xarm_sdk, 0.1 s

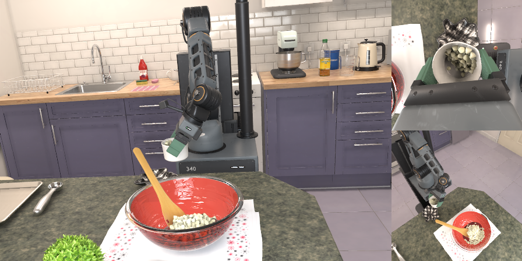R 334 -74 123, 7 -60 -79, -99 -11 0, 82. Camera 1426 137 508, -95 -12 -29, -10 99 -8
arm.set_servo_cartesian([333.7, -73.8, 123.0, -179.9, -37.5, -83.7])
arm.set_gripper_position(741)

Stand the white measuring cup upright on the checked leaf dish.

arm.set_servo_cartesian([333.7, -73.7, 123.2, -179.9, -37.5, -83.7])
arm.set_gripper_position(710)
